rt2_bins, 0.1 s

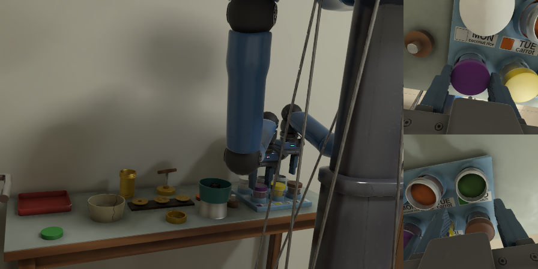R 496 -120 99, 0 0 -100, 24 -97 0, 66. L 402 12 77, 1 0 -100, 23 -97 0, 55. Base. Camera -794 512 488, 96 -22 -19, -21 -97 8

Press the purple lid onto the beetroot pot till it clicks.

0 128 128 128 128 128 128 76 128 128 124 128 128 128 132 128 128 128
